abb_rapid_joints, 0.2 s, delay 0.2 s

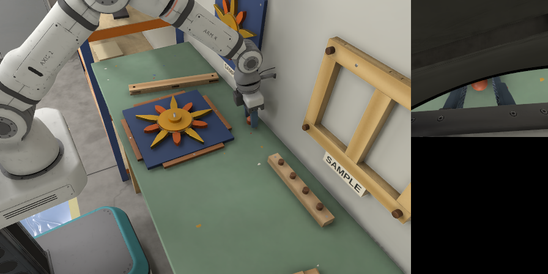R joints 17 42 87 0 41 -1, 678 -188 18, 16 -5 -99, -27 -96 1, 42. Torso joints 449. Camera 192 -730 639, 36 61 -70, 86 -51 0
MoveAbsJ [17.0,41.7,87.3,-0.2,41.2,-1.1], vmax, fine, tool0;
g_MoveTo 42.5;
Set_torso [448.8];

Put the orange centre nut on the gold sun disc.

MoveAbsJ [16.9,41.7,87.3,-0.3,41.2,-1.1], vmax, fine, tool0;
g_MoveTo 32.8;
